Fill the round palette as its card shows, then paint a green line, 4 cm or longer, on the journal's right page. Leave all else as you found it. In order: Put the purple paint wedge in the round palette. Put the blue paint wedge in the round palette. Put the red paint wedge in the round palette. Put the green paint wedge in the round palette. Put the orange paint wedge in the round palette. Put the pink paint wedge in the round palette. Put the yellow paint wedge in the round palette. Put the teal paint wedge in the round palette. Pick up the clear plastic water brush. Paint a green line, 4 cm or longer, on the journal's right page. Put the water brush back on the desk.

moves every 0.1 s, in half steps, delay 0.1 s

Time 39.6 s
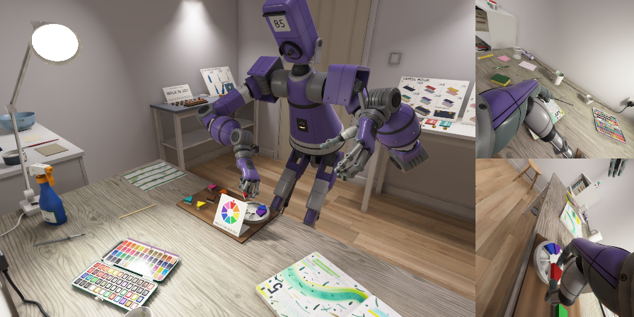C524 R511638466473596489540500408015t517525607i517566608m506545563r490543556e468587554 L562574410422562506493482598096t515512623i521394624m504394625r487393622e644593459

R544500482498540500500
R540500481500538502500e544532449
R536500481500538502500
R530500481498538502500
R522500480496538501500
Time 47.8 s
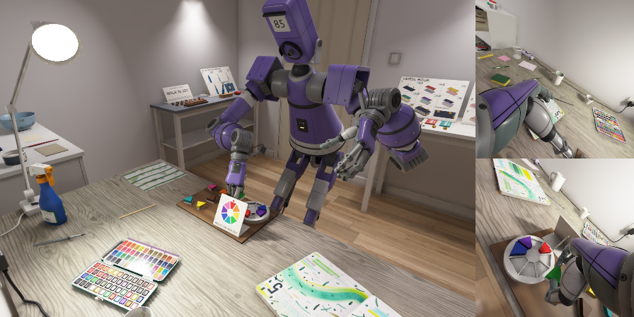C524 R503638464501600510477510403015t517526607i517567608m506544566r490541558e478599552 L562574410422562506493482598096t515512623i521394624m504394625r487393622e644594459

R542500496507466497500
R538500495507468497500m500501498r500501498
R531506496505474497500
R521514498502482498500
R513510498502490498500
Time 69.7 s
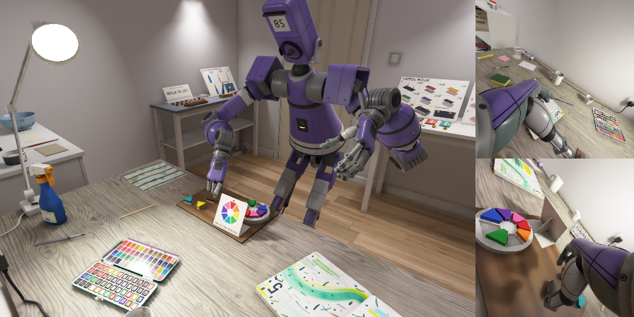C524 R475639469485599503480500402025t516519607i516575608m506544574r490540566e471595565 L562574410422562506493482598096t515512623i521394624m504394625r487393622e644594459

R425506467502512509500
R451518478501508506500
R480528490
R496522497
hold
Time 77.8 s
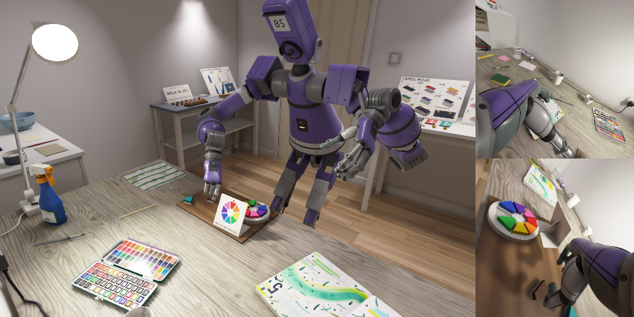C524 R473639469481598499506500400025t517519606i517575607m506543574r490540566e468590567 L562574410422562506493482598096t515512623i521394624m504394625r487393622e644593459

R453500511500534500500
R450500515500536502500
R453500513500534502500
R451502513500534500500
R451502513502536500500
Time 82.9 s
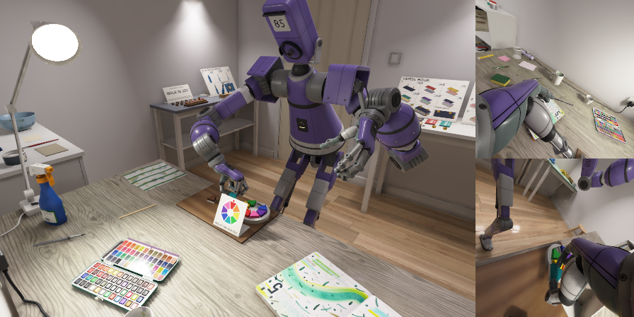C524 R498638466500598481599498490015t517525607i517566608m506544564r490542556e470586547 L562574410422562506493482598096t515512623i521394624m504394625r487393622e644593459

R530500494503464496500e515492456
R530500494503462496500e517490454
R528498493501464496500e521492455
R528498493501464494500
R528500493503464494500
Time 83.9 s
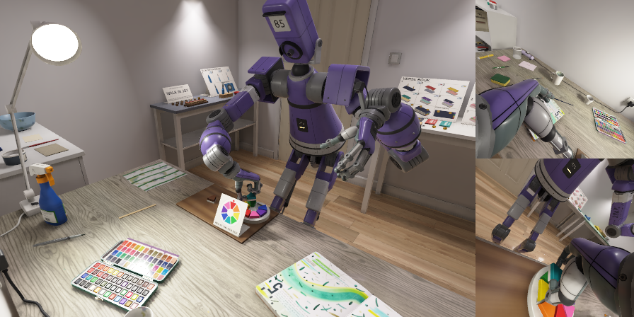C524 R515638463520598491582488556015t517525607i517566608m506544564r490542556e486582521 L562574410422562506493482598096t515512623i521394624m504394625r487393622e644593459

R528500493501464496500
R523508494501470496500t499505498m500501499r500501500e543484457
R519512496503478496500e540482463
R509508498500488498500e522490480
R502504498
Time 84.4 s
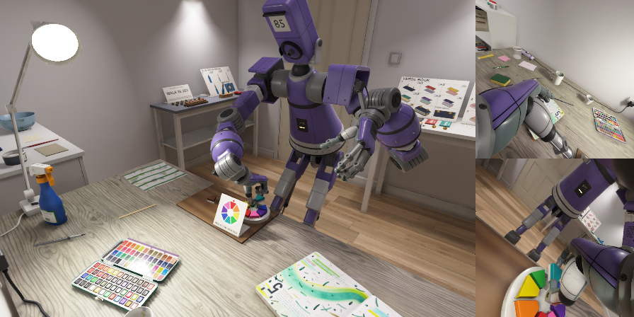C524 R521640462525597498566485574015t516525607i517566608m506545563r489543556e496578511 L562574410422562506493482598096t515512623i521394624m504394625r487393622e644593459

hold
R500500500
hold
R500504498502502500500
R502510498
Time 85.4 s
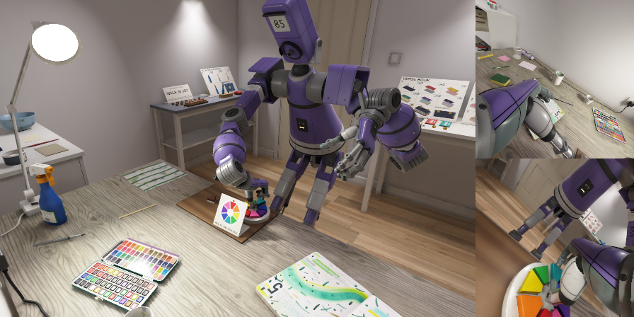C524 R521643461525597498566485574016t516525607i517566608m506545563r490543556e499578509 L562574410422562506493482598096t515512623i521394624m504394625r487393622e644593459

R496504497
R495502495
R495502495
R497502495497500504500
R498502498493500507500
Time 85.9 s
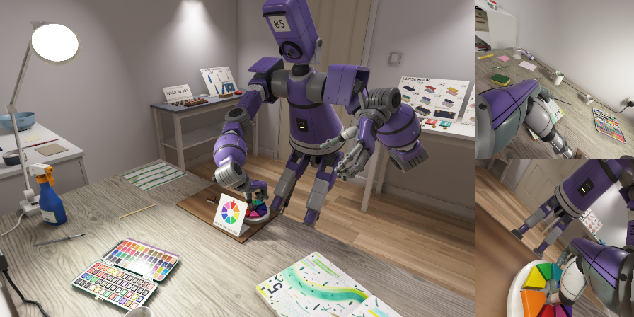C524 R520644460523597497566487574015t516525607i517567608m506545563r490543556e501577508 L562574410422562506493482598096t515512623i521394624m504394625r487393622e644593459

R500502500488500508500
R500504502488500510500
R502504502490500510500
R502502502493500507500
R502500502495500503500
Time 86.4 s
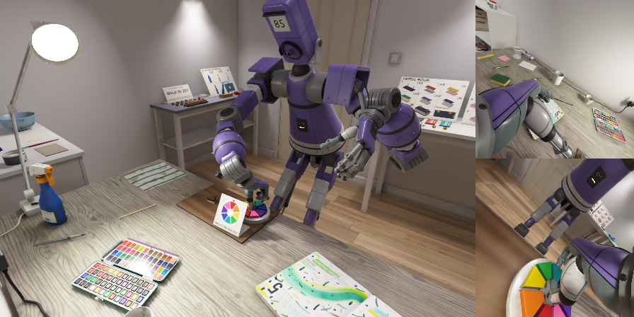C524 R520645460515598488566499575015t516525607i517567608m506545563r490543556e492578513 L562574410422562506493482598096t515512623i521394624m504394625r487393622e644594459

hold
hold
hold
R500502500t500502499i501495498
Rt500501500i500499500
R500502500t500499500i500501500
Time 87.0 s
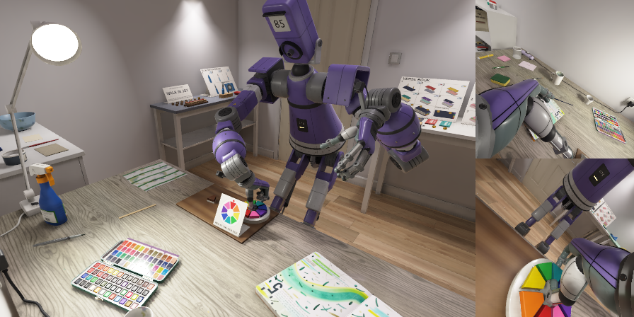C524 R520645460515598487566499575016t516525607i517567609m506545563r490543556e491578514 L562574410422562506493482598096t515512623i521394624m504394625r487393622e644594459

Rt500498500i500502500
Rt500497500i500502499
R500498500t499497500i499503500
R500480500t498493500i499507500m500499504r500499504
R500458500i499506500m500498507r500498506
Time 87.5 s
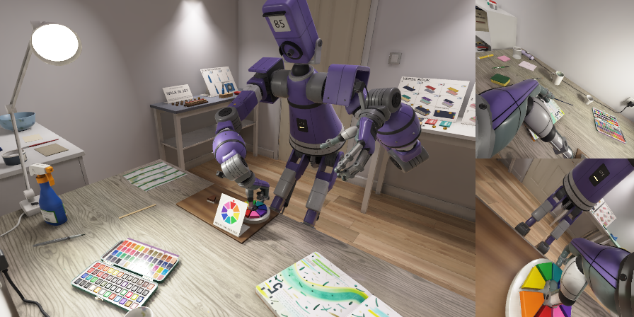C524 R520642460515598487566499575024t515520607i516573608m506545564r490542558e491578514 L562574410422562506493482598096t515512623i521394624m504394625r487393622e644594459

R500434500t501497499m500498507r501497507
R498418500t502501499i500501499m500499507r500499505
R500410500m500500505r500500504e475458503
R500412502r500500503e477454502
R500428500
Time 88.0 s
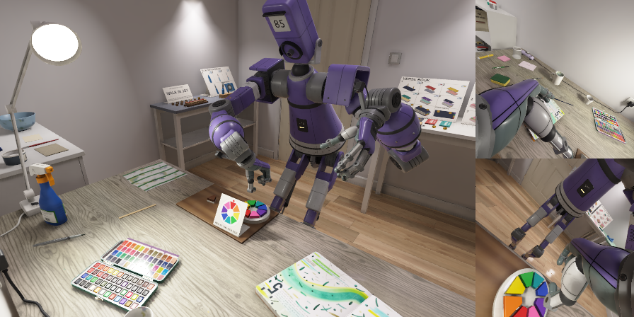C524 R520622460515598487566500575025t516519606i516575607m506543573r490541565e484568515 L562574410422562506493482598096t515512623i521394624m504394625r487393622e644593459

R500450500m500500501
R500474500
hold
hold
hold
B501499501
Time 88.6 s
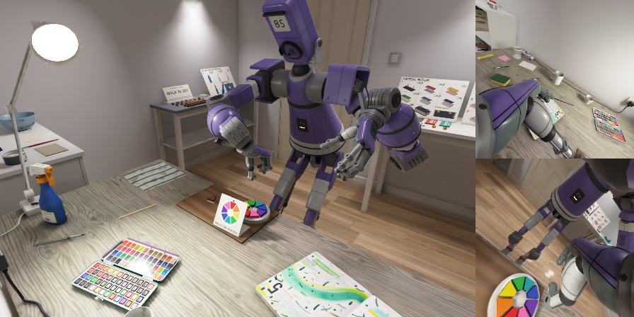C524 R520615460515598487566499575025t517519606i516575607m506543574r490540566e483565515 L562574410422562506493482598096t515512623i521394624m504394625r487393622e644593459

B504495505
B508490511
B513485517
B518481522
B522477526
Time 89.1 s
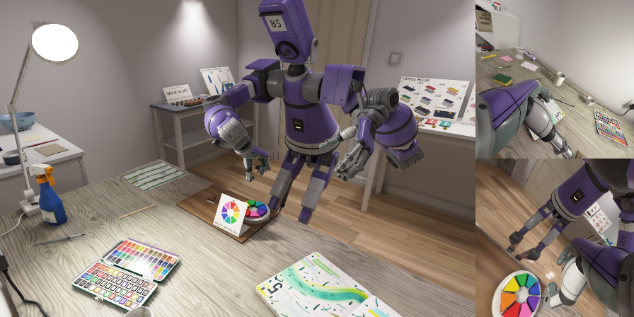C524 R516615457516598488562499579025t517519606i516575607m506543574r490540566e477565510 L561574409422562501488482598096t515512623i521394624m504394625r487393622e641593462

B525473530
B528470534
B531467538
B532466539
B533465540
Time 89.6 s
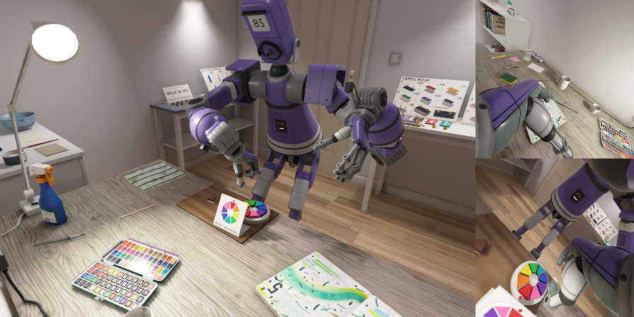C524 R506615447517598491551499586025t517519606i516575607m506543574r490540566e461565496 L557574406422562491474482595096t515512623i521394624m504394625r487393622e630594469

B534465541
B533466540
B533466539
B530468536
B528470535
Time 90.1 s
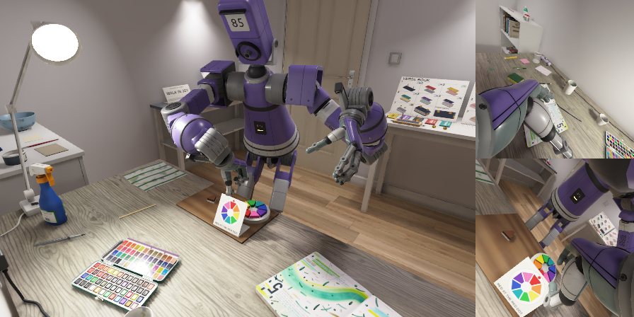C524 R497615435519598493537499593025t517519606i516575607m506543574r490540566e445565476 L553574402425562479461482590096t515512623i521394624m504394625r487393622e616594475

B525474531
B522477526
B517481521
B513485517
B508491511
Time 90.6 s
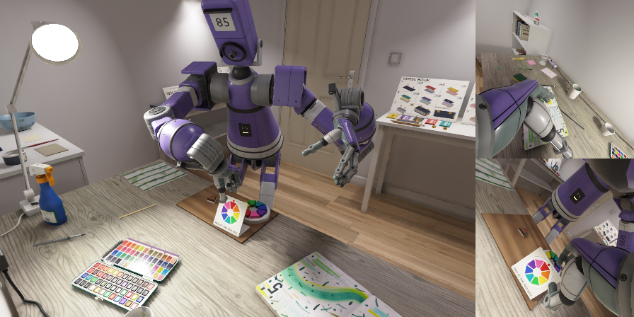C524 R493615428519598495530499596025t517519606i516575607m506543574r490540566e437565463 L552574400427562473453482587096t515512623i521394624m504394625r487393622e607594478

B504496505
hold
hold
hold
hold
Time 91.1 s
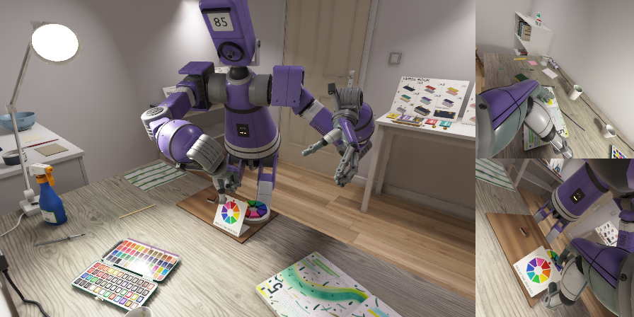C524 R493615427519598495529499596025t517519606i516575607m506543574r490540566e437565462 L552574400427562473453482586096t515512623i521394624m504394625r487393622e607593478

hold
R480504500498512498500t500503500i500496500
R459506502496524497500t500504500i500495500
R446508504497532495500
R440510503497536493500i500496500
R439510500495536493500i500498500
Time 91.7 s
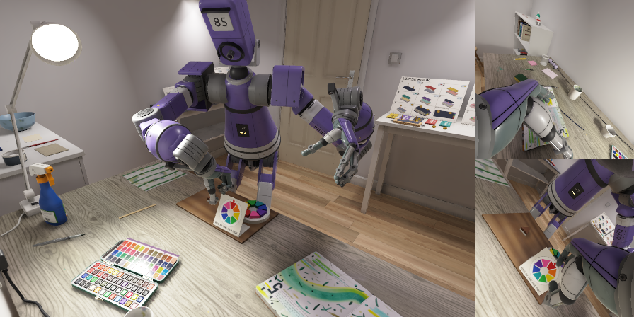C524 R482617428520597488549500587019t517523606i517570607m506543574r490540566e422568469 L552574400427562473453482586096t515512623i521394624m504394625r487393622e607594478

R438510502495538495500t500501500e425508549
R438510502495538495500t500499500i500499500e431504552
R438510502495536495500t501503499i501496499m500500498r500500498
R438510502495538495500t501500500i500499500m500501500r500500501
R438512502495538495500t500503499i500498499m500500499r500500499
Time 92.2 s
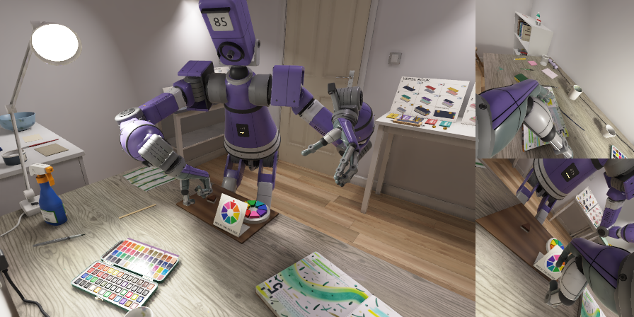C524 R467619428519596477574502567016t517524606i517567607m506543573r490540565e404571483 L552574400427562473453482586096t515512623i521394624m504394625r487393622e607593478

R438510502495536495500t500500501i500502501m500500501r500500501
R438510502495536495500
R441510501494538497500i500502501e458496557
R441510501494538499500e463492556
R438510502494538499500
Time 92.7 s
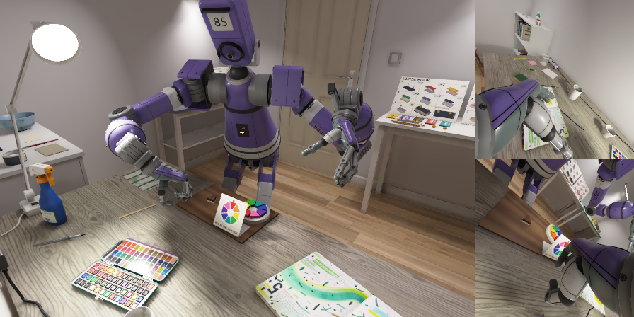C524 R448622428511593466595501533016t517525607i517568608m506543574r490540566e392571499 L552574400427562473453482586096t515512623i521394624m504394625r487393622e607594478

R442510503492536498500
R443512501492536498500
R441512501492536498500
R441510501494536499500
R441510501494538501500
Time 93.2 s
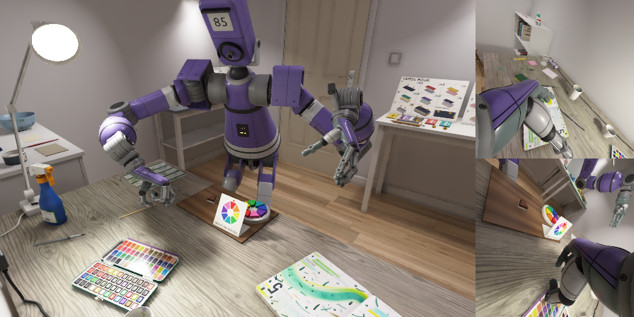C524 R432625428499591458600501498016t517525607i517569608m506543574r490540566e386570514 L552574400427562473453482586096t515512623i521394624m504394625r487393622e607594478

R441510501492538500500
R441510501492536500500
R441510501493536503500e489484535
R443510501493538503500e490482531
R441510501493538503500
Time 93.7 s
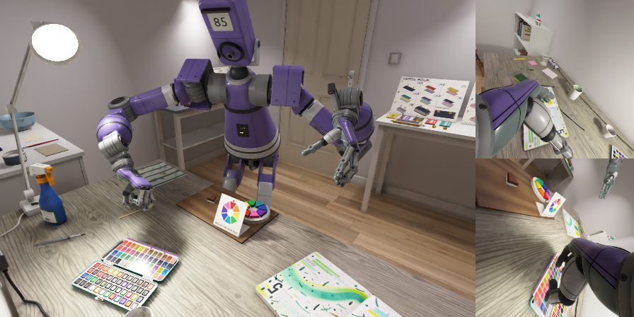C524 R415627428482588456593501463016t517525607i517569608m506543574r490540566e382567525 L552574400427562473453482586096t515512623i521394624m504394625r487393622e607594478

R441512501493538503500
R441510499493538505500
R443510499495536505500
R443512499495536505500
R439512498495538505500
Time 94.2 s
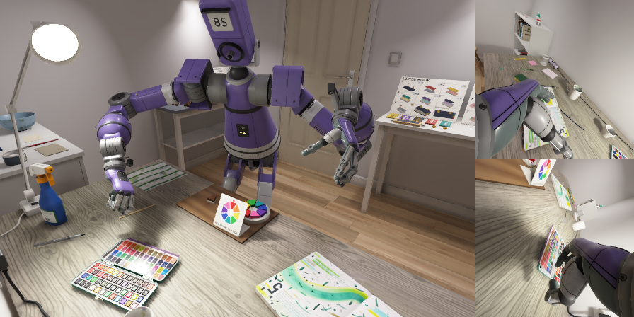C524 R398630428463584461575501434016t517525607i517569608m506543574r490540566e382566530 L552574400427562473453482586096t515512623i521394624m504394625r487393622e607594478

R439510498495538505500
R438510496495538505500
R430514493495538505500
R421518489495536505500
R420520483497528506500
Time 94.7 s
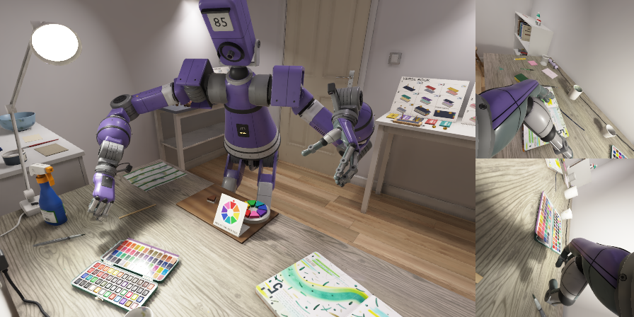C524 R381633427449581471550500413016t517525607i517569608m506543574r490540566e383570530 L552574400427562473453482586096t515512623i521394624m504394625r487393622e607594478

R421522479497520504500
R424524473498512502500
R428526472
R443520477
R458514484500500502500e504496468
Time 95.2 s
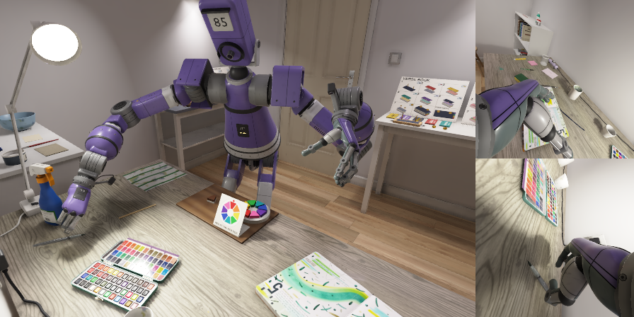C524 R360640421445580477538500407016t517525607i517569608m506543574r490540566e385574522 L552574400427562473453482586096t515512623i521394624m504394625r487393622e607594478

R475508491
hold
hold
hold
hold
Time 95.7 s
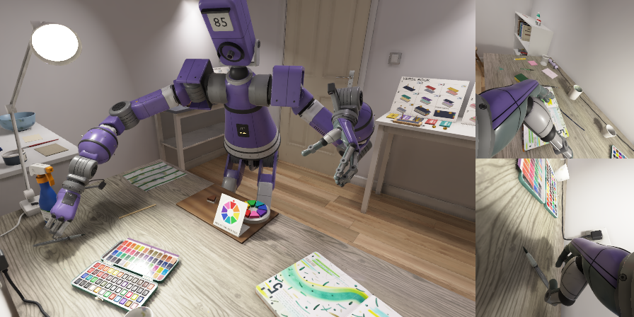C524 R356641420444580477538500408016t517525607i517569608m506543574r490540566e385573519 L552574400427562473453482586096t515512623i521394624m504394625r487393622e607594478

R495502507509506504500
R487504516519514508500
R482504521522518510500
R479506523524520511500
R484512517519516508500
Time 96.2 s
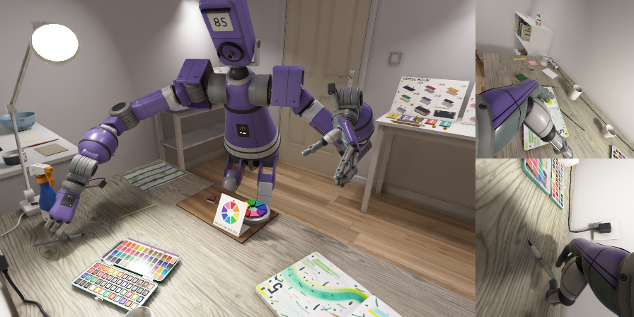C524 R352643425437577499524519405016t517525607i517569608m506543574r490540566e386573517 L552574400427562473453482586096t515512623i521394624m504394625r487393622e607594478

R490520510513510505500
R495522507
R500518502
R500516500
R500514500
